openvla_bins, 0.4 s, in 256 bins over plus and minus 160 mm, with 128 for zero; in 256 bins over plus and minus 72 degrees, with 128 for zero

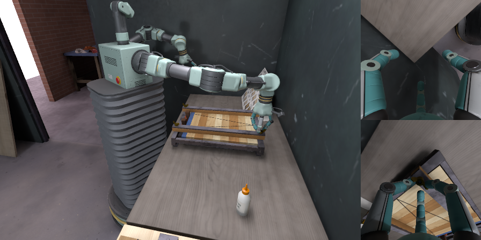R 399 45 1005, 3 88 47, -100 7 -7, 23, tips 0 -22 147, 13 11 146, -18 10 147. L 60 -364 1555, 25 80 54, -48 59 -65, 100, tips 0 58 147, 51 -29 146, -50 -29 147. Base. Camera 663, -3 -88 -48

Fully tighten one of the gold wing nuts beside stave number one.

126 113 120 128 127 127 35 128 128 128 136 128 132 128 128 128 128 128 128 128 128 128 180 128 128 128 128 128 128 128 128 128 128 128 128
